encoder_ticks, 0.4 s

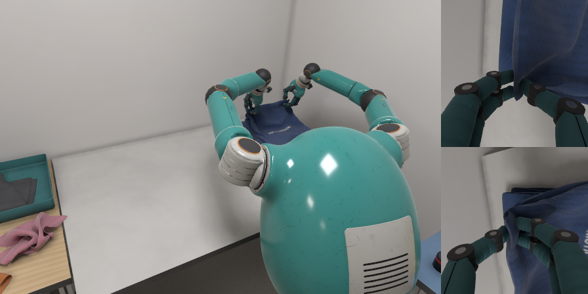R joints 103 59 -59 66 -103 66 18, 761 -255 983, 57 13 -81, -79 -18 -58, 2, tips 0 -11 145, 12 8 145, -12 8 146. L joints 123 27 -82 59 -107 70 -104, 714 -44 980, 57 -6 -82, -81 -24 -54, 1, tips 0 13 144, 12 -6 146, -12 -4 147. Torso joints 403. Base. Camera -564 496 1531, 84 -26 -48, -28 -96 3
3220,2723,1372,2795,871,2805,2250,2,0,-11,145,12,8,145,-12,8,146,3448,2358,1121,2718,832,2841,866,1,0,13,144,12,-6,146,-12,-4,147,403,0,0,2048

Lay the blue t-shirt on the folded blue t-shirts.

3205,2692,1369,2755,852,2753,2237,0,0,19,126,12,-15,133,-12,-15,134,3426,2347,1110,2686,806,2797,859,0,0,-17,127,12,18,133,-12,21,132,402,0,0,2048
